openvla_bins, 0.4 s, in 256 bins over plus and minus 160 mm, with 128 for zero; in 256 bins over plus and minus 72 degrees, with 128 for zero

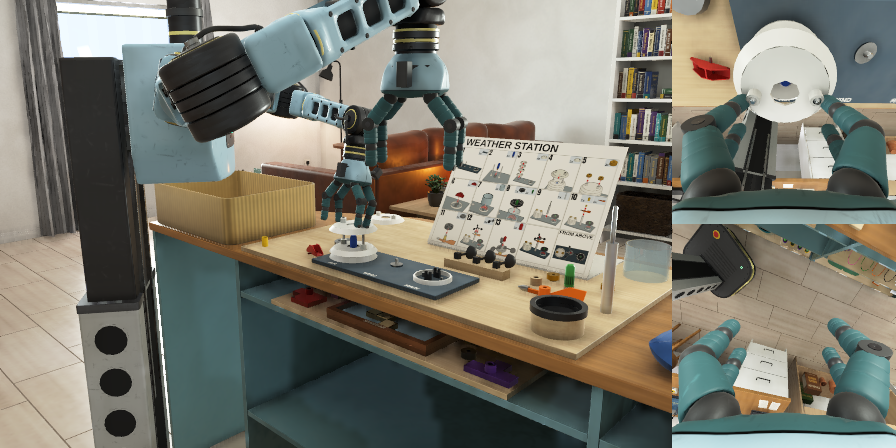R 104 -90 809, 1 97 24, 90 9 -43, 91, tips 18 -53 131, 19 53 131, -19 54 131, -19 -54 131. L 24 -13 1375, -15 99 7, 69 16 -71, 71, tips 19 45 131, 19 -43 131, -19 -53 131, -19 53 131. Base. Camera 1292, -2 -97 -23

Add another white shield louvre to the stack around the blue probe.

128 128 128 128 128 128 207 128 128 128 128 128 128 128 128 128 128 128 128 128 143 131 128 128 128 128 128 128 128 128 128 128 128 128 128 128 128 128 128 128 128
